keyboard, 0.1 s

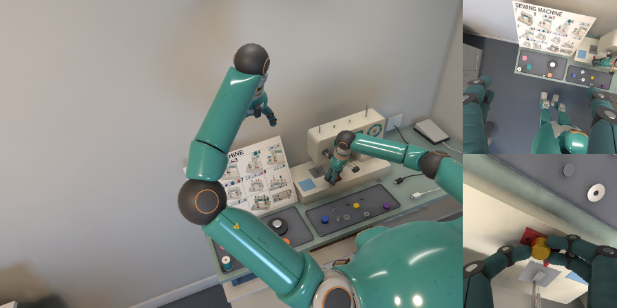R 264 1062 977, -11 99 13, -67 2 -74, 18, tips 0 -19 129, 12 17 131, -12 16 131. L -44 534 689, -14 96 24, 90 2 44, 126, tips 0 75 145, 12 -74 147, -12 -74 147. Base. Camera 1136, -11 65 75, 99 17 0

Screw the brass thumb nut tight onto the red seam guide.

R> e1 x14 thumb 0 -4 2 index 0 4 1 middle 0 3 1
